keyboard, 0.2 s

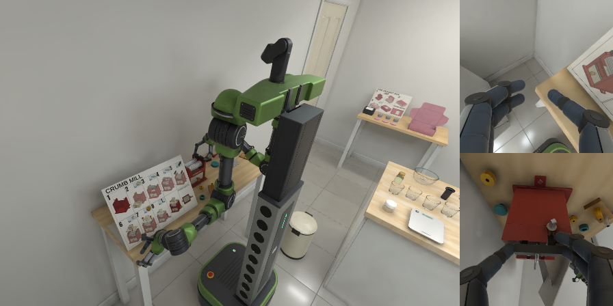R -97 834 1257, -42 76 -50, 83 10 -55, 61, tips 0 -39 146, 12 36 146, -12 41 147. L -267 935 604, -63 77 -12, -19 0 98, 32, tips 0 25 145, 12 -24 146, -12 -24 147. Base. Camera 981, 6 53 84, 99 -11 0

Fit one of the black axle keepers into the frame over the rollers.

R> f1 x15 L> x1
